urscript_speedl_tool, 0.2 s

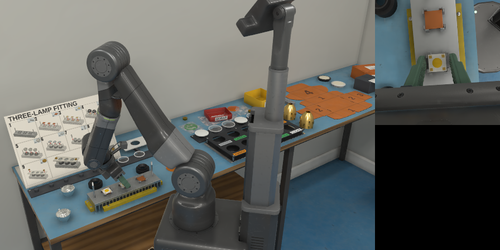R -251 915 1294, 39 88 26, 55 0 -83, 39. Base. Camera 975, 0 46 89, 100 1 0

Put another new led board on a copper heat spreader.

speedl(in_tool([-0.001, -0.001, 0.001, 0.00, 0.00, 0.00]), a=5)
rq_move(153)
set_base([0.000, 0.000, 0.00])
